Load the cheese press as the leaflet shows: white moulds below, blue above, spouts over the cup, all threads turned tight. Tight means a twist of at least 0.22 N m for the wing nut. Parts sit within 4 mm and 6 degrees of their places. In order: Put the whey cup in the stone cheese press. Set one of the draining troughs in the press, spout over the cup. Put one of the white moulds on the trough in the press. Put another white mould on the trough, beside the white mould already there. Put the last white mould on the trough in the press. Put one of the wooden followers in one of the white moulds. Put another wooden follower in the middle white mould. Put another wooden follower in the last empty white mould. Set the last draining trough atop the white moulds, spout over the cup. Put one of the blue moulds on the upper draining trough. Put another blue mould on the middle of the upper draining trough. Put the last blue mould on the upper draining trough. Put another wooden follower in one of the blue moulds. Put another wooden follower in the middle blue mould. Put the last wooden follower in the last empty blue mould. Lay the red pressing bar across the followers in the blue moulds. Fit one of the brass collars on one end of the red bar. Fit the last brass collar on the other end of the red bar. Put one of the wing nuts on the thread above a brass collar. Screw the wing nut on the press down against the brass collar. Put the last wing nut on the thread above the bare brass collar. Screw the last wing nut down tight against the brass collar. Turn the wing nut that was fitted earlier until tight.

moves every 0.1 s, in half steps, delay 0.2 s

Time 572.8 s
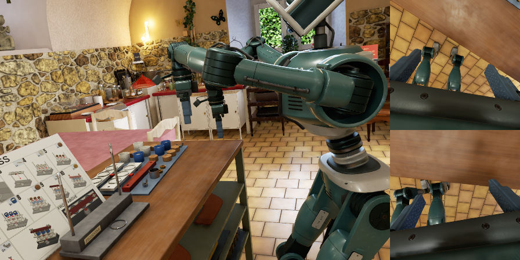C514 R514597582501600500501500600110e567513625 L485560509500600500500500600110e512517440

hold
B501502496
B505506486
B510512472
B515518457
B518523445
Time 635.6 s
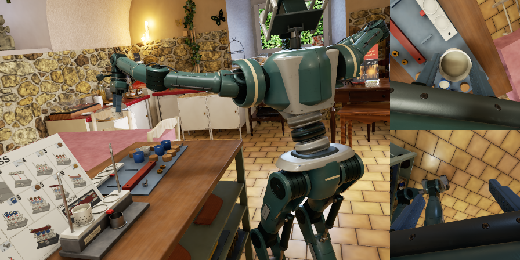C514 R641597665500600499594500535110e703513628 L401560591479597488450500587050e460526547

B492507566
B493506556
B495505543
B497503528
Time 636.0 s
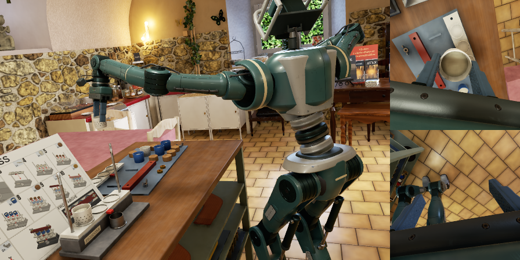C514 R617597668501600499585500553110e684513645 L397560547482597485434500575050e464526515

B499501513
B499501509
B499503519
B499506535
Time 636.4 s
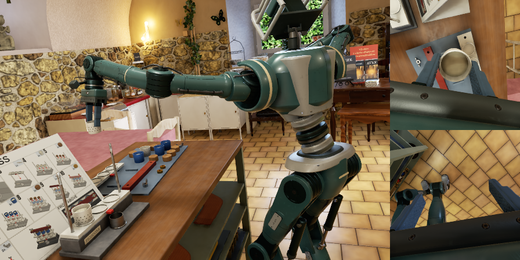C514 R608597668501600499581500559110e675513651 L397560531483597483429499570050e467526501

B498508550
B497509562
B496510570
B496511574
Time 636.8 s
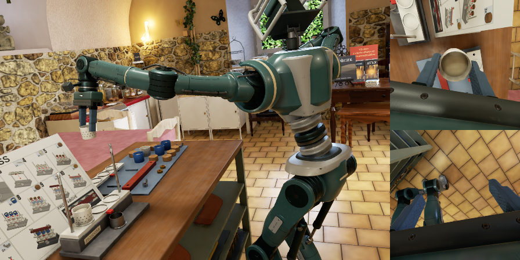C514 R593597667501600499574500568110e665513656 L399560508485597481422500562050e471526489

B496511574
B496511572
B497510566
B497508555
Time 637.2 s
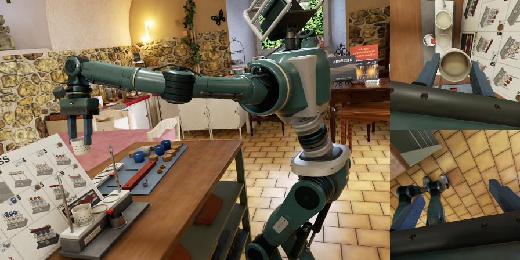C514 R569597661501600499560500580110e638513665 L408560469489597479411500546050e484526461

B498506543
B499504528
B500502513
hold
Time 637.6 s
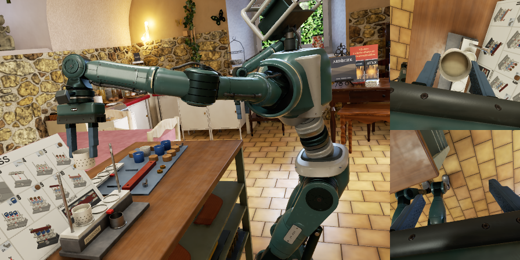C514 R548597652501600500545500590110e617513668 L423560434492597477405499530050e498526441

hold
hold
hold
hold
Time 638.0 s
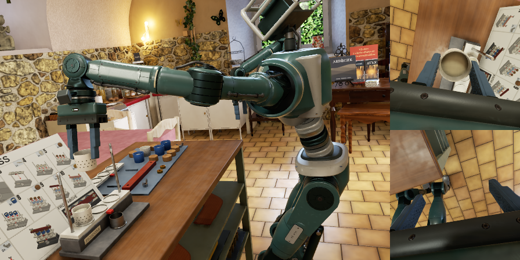C514 R546597652501600500544500590110e614513668 L424560433493597477404500529050e500526438

hold
L494512519500498500500
L486524538500496500500
L476538557500494500500
L470546572500492500500
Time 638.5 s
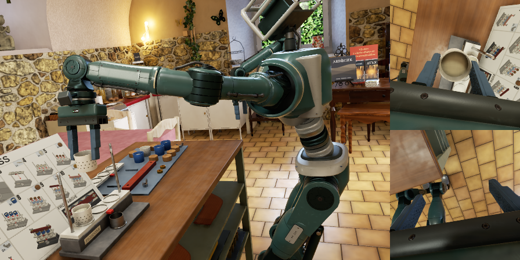C514 R546597651501600500543500590110e614513668 L423561435493597477404500528050e500526438

L468556580500490500500
L470566581500490500500
L474580572500492500500
L480588557502492501500
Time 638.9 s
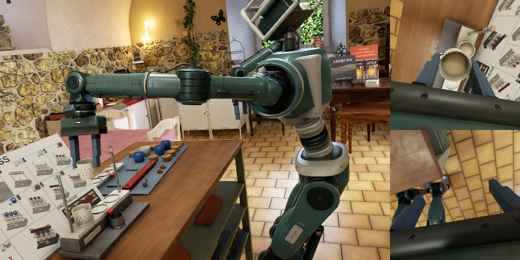C514 R546597651501600500544500590110e614513668 L418570447495597476403500523050e494526445

L486588538502494501500
L492578523502496501500
L497556512
L499536506
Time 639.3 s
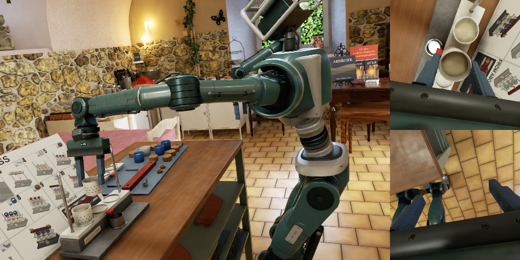C514 R546597651501600500543500590110e614513668 L413590460496597476401500517050e487530452

L501516503500500500500
hold
L500500500
hold
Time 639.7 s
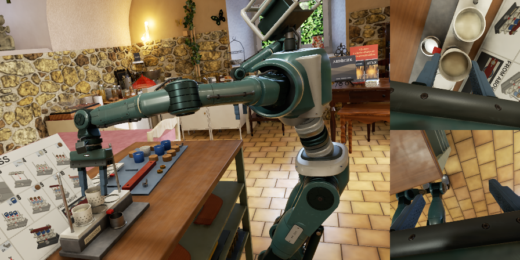C514 R546597651501600500543500590110e614513668 L413596461496597476401500516050e486533453

L500502500
L500512500
L499522502
L499522502
L500516500
L502512501
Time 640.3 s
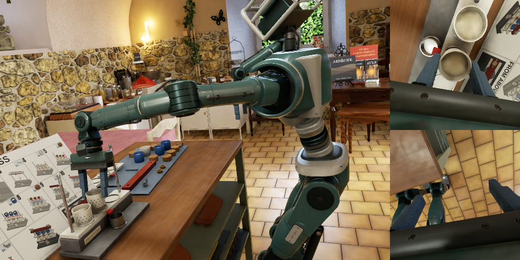C514 R546597651501600500543500590110e614513668 L413599461496597476401500516050e486534453

L502510501e499496502
L500506500
hold
hold
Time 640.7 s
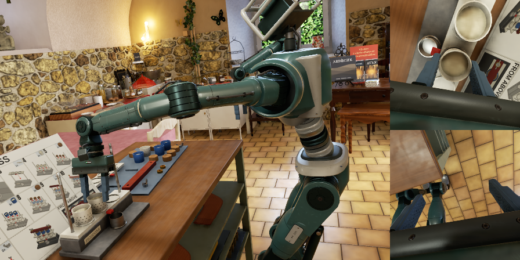C514 R546597651501600500543500590110e614513668 L413602461496597476401500516050e486534453

hold
L500500500500500500510
hold
hold
hold
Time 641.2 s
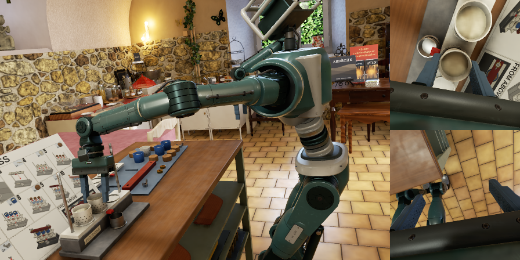C514 R546597651501600500544500590110e613513668 L413602461496597476401500516051e486534454

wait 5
L499500502
hold
hold
hold
L500480500500500500503
L503458503500498500500
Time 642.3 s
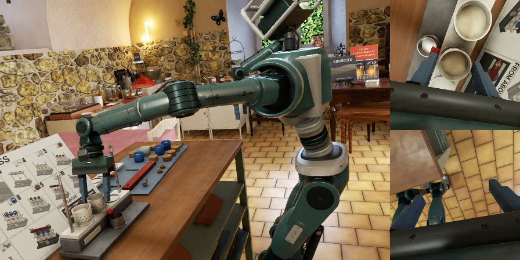C514 R546597651501600500543500590110e613513668 L413602462496597476401500516060e485534454

L508438523504492500500
L514434543507484499500
L523436568510476498500
L528442582512470498500
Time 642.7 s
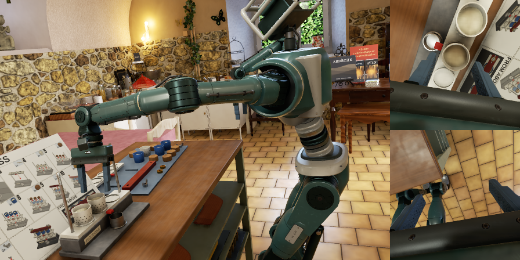C514 R546597651501600500543500590110e613513668 L414593465497597478401500512063e486532453

L530446589513466499500
L528452588514466502500
L518464581514466502500e494480519
L506476572514466502500
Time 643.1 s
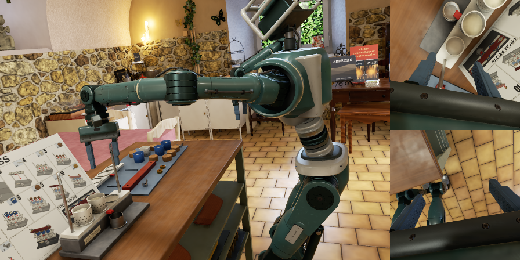C514 R546597651501600500544500590110e613513668 L420581482501599486400500490063e486527455

L494492560514468502500
L486506553514468504500
L475520544513466505500
L468528541515466506500
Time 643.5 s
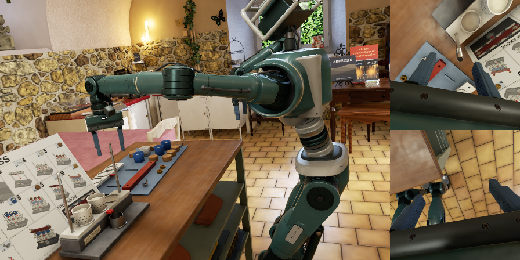C514 R546597651501600500543500590110e614513668 L420577496502600496406500467063e484524459

L460536533514466508500
L457540530512468507500
L458540521509472508500
L464536517508476508500
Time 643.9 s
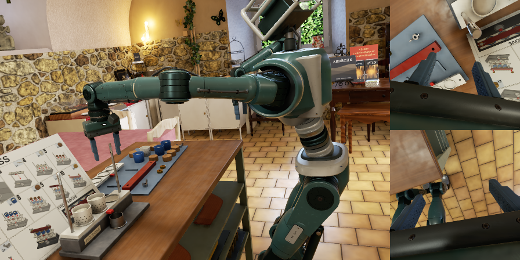C514 R546597651501600500543500590110e614513668 L414582503497600505415500447063e481527464

L475524513507482505500
L483516508505488504500
L492506503
hold
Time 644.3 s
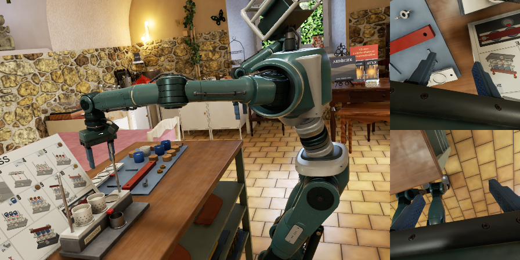C514 R546597651501600500543500590110e614513668 L407589507492599510426500432063e479531469

L500500500500500500500
hold
B500500499
B500498490
B501495473
B502492455
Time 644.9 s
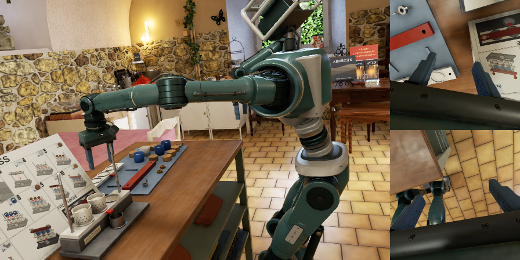C514 R546597651501600500544500590110e614513668 L406590508491599510427500431063e479531469

B502489442
B502488435
B502489437
B502491446
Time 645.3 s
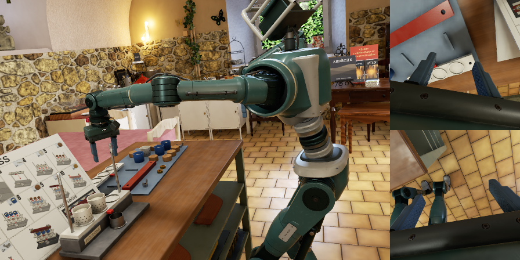C514 R560597658501600499553500585110e629513667 L404590531492599511420500440063e472531485

B502493461
B501496479
B501498488
B501497480
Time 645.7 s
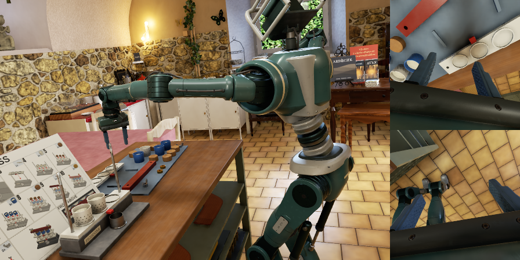C514 R579597665500600499565500576110e650513663 L406590562494599512412500452063e466531508

B503494462
B505491446
B506489438
B505489436
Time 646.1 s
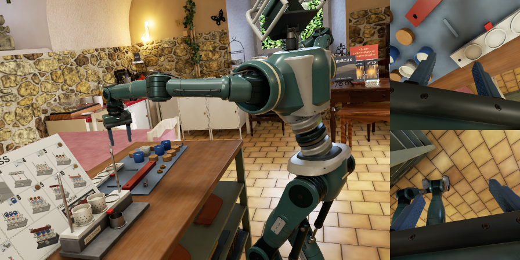C514 R589597667501600500571500570110e658513660 L408590577495599513409500459063e464531518

B504491443
B503493455
B502496474
hold
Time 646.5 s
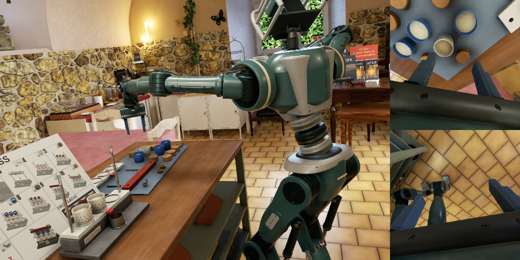C514 R609597670500600499581500558110e678513651 L417590611497599513403500474063e463531545

hold
hold
hold
hold
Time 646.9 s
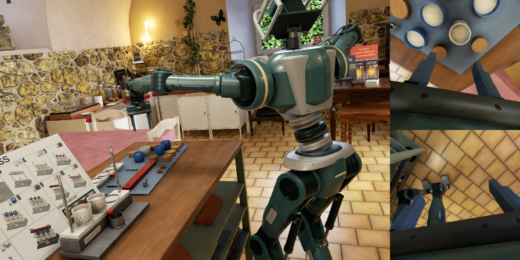C514 R617597670500600499585500553110e683513648 L422590623497599513402500480063e463531552

hold
hold
L499520497
L499540497
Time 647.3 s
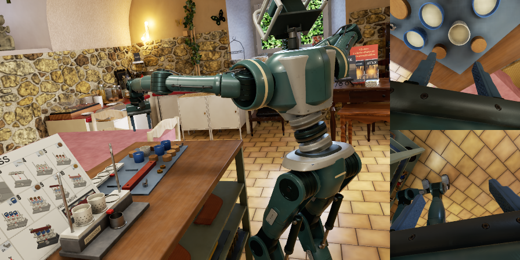C514 R617597670500600499585500553110e683513648 L422590623497599514402500480063e463531552

L498558495
L496562494500498500500
L498552495
L499534497
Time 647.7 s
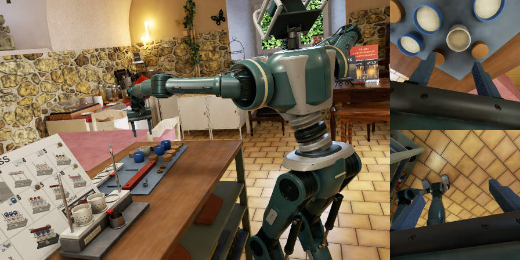C514 R617597670500600499585500553110e683513648 L421599622497599513402500480063e463534552

L499516497
hold
L500500500
hold
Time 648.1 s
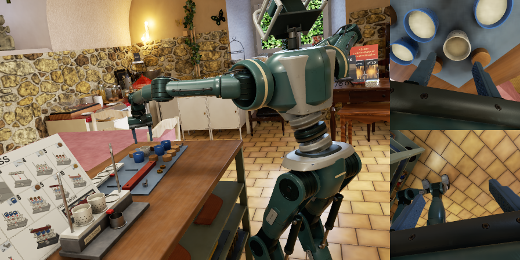C514 R617597670500600499585500553110e683513648 L421605621497599513402500479063e462538552

L500502500
L501512494
L503524488
L502534490
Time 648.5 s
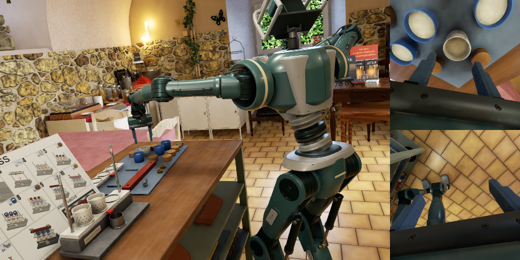C514 R617597670500600499585500553110e683513648 L421605621497599514402500479063e462538552

L501536494
L499532497
L500524500
L502516501
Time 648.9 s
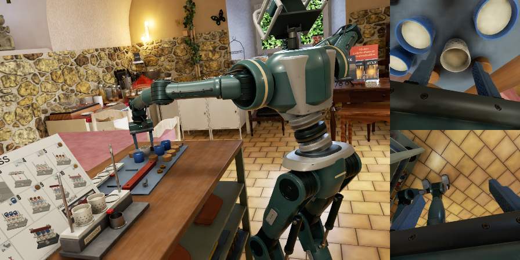C514 R617597670500600499585500553110e683513648 L421611620497599513402500479063e462540550

L502510501
L500506500
hold
hold
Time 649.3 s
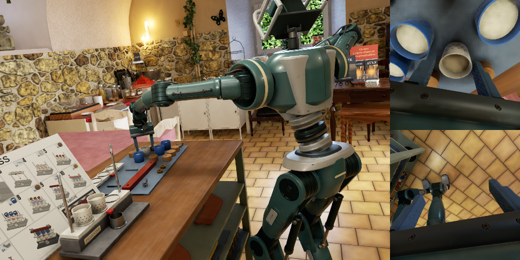C514 R617597670500600499585500553110e683513648 L422615620497599513402500479063e462542551

hold
L500500500500500500479
hold
hold
hold
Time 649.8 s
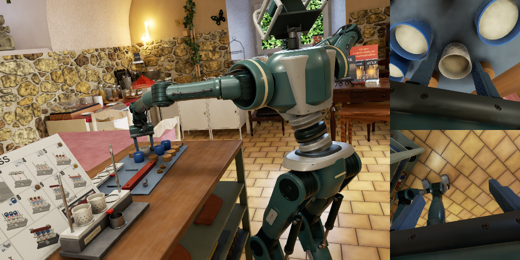C514 R617597670500600499585500553110e683513648 L421616619497599513402500479056e462542551

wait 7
L501500498
hold
hold
hold
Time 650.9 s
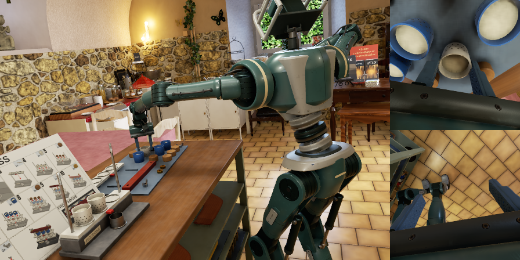C514 R617597670500600499585500553110e683513648 L422616619497599513402500479050e462542551

L498480499
L498460499
L498444499
L500438500
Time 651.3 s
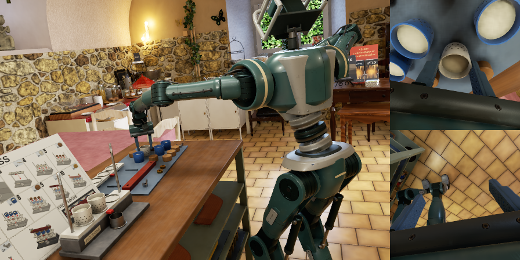C514 R617597670500600499585500553110e683513648 L421613619497599513402500480050e462541551

L500444500
L500458500
L500478500
L500492500
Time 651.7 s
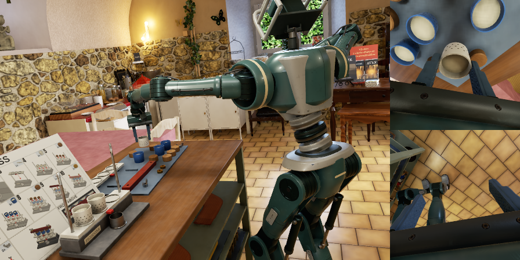C514 R617597670500600499585500553110e683513648 L421602619497599514402500479050e462537549

hold
hold
B500501505
B498503518
B496505535
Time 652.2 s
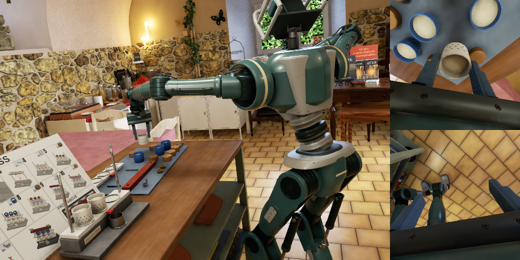C514 R617597670500600499585500553110e683513648 L421600619497599513402500479050e462536548

B495508551
B494510562
B494510565
B494509560
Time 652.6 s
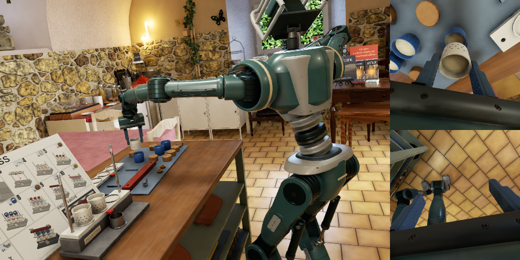C514 R603597670500600499578500562110e673513654 L414600597496599513405500469050e462536535

B496507548
B497505532
B499502515
B499502513
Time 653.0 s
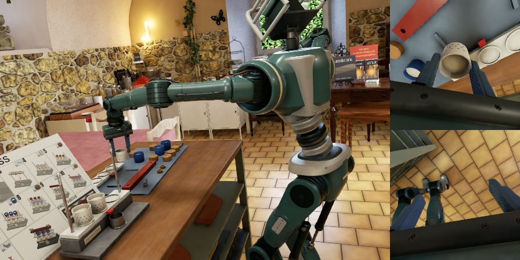C514 R584597666501600499568500573110e653513662 L408600566494599513411500455050e465536508

B499504526
B498508546
B497510559
B496511565
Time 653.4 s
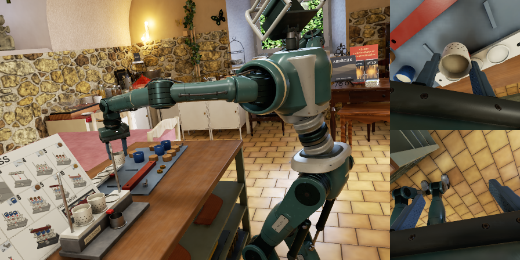C514 R575597664501600499563500578110e646513664 L406600552493599511414500448050e467536500

B496511563
B497509554
B498506540
B499503520
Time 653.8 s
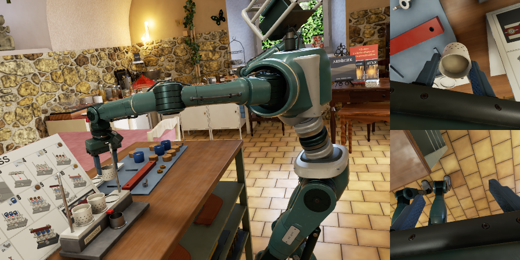C514 R552597654501600500547500588110e622513668 L407600513491599511425500434050e476536475

hold
hold
hold
hold
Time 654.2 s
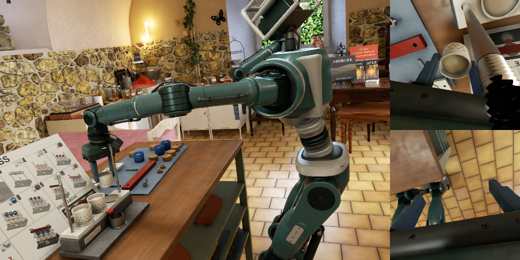C514 R546597651501600500543500590110e612513668 L408600502490599510429500430050e481536464

hold
hold
L499478502500504500500
L497454503500508500500
L493428501500516500500
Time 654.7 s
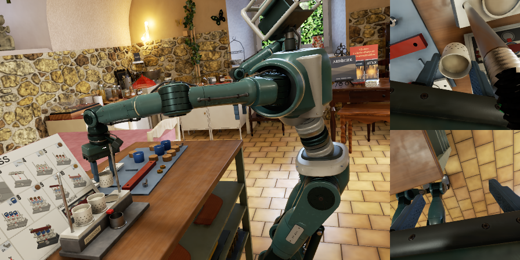C514 R546597651501600500543500590110e613513668 L408600502491599510429500430050e480536465

L491418496500522500500
L489424480500528500500
L487438464500534500500
L489462450500536500500
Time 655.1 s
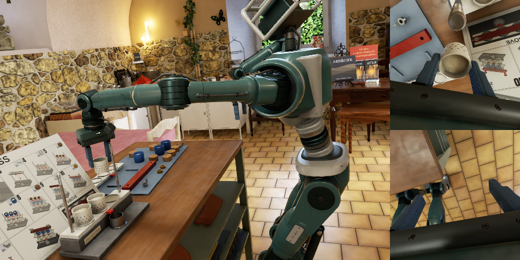C514 R546597651501600500543500590110e613513668 L407587502491599511422500438050e480531466

L490484441500536500500
L498508438498536499500
L511524439498538499500
L530544445499536502500
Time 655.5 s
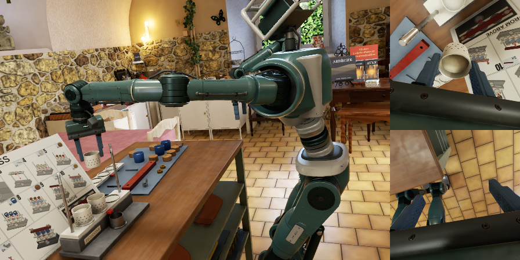C514 R546597651501600500543500590110e613513668 L405578491495599513407500462050e480529468

L544560452500534500500
L552566464500526500500
L546556478500520500500
L538542488500512500500
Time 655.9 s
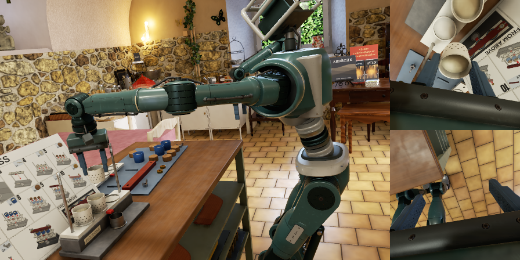C514 R546597651501600500543500590110e613513668 L411588480498599513401500487050e484533457

L525526493501508498500
L512514497
hold
hold
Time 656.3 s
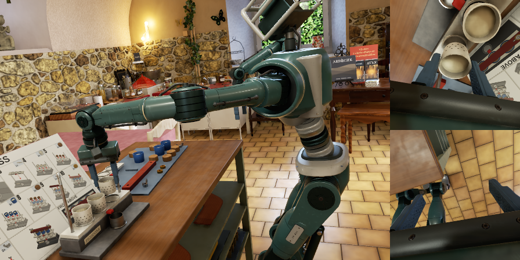C514 R546597651501600500543500590110e613513668 L418596478500599514400500495050e490537448

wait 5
L499512502
L499524502
L500524500499500502500
L500514500501500503500
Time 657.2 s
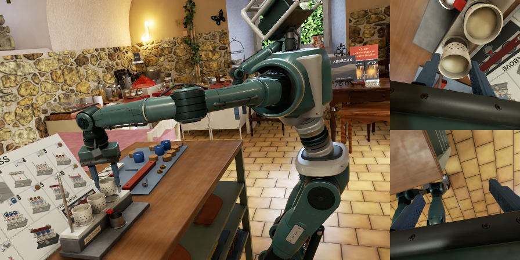C514 R546597651501600500543500590110e613513668 L418597478500599514400500495050e490537448

L500510500
L500510500
hold
L500502500
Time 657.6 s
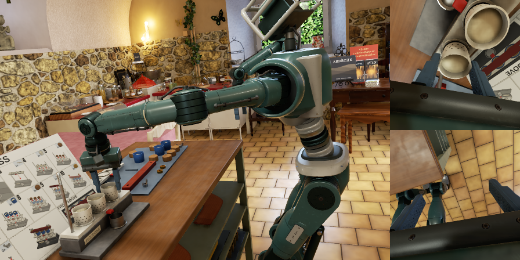C514 R546597651501600500543500590110e613513668 L418601478499599514400500495050e490539448

hold
hold
L500500500500500500510
L500500500500500500509
hold
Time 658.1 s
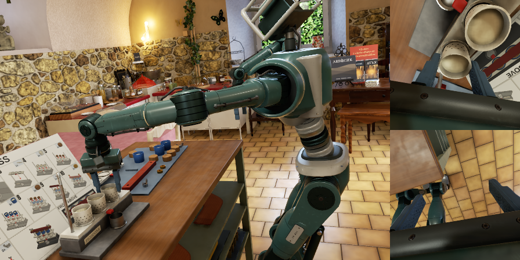C514 R546597651501600500543500590110e613513668 L418602478499599514400500495050e490539448

hold
hold
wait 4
L500478500
L501452503e500480500
